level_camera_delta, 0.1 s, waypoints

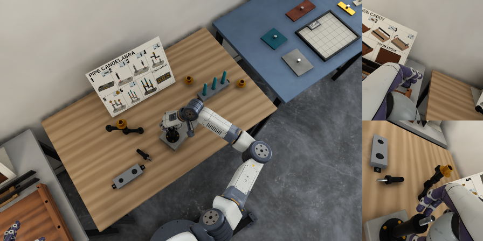R -68 1264 437, 0 100 0, -100 0 -5, 38, tips 15 20 125, 24 73 125, 6 73 125, -10 40 65, -22 39 59. L -582 1086 -28, 39 52 76, 89 0 -45, 96, tips 15 12 123, 21 -106 124, 4 -106 125, -13 -107 122, -28 -104 102. Base. Camera 1435, -2 93 35, 100 2 0

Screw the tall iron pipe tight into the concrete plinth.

R499501500500455499498t500503500i500498500m500498500r500500500l501500500 L500500501500500499500 B500500500
